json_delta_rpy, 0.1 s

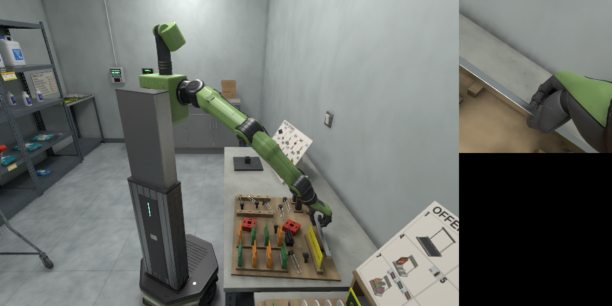R 32 -789 900, 0 0 -100, 42 -91 0, 11, tips 16 34 124, 23 61 125, 6 59 125, -10 40 60. Base. Camera -829 -811 1579, 81 42 -42, 47 -88 1

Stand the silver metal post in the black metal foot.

{"arm": {"position": {"x": -0.8, "y": 0.1, "z": 11.4}, "rotation": {"roll": 0.1, "pitch": 0.0, "yaw": -0.1}, "grip": 0.00, "index": {"index_x": -0.6, "index_y": -1.0, "index_z": -1.1}, "ring": {"ring_x": 0.0, "ring_y": 1.0, "ring_z": -1.4}}}
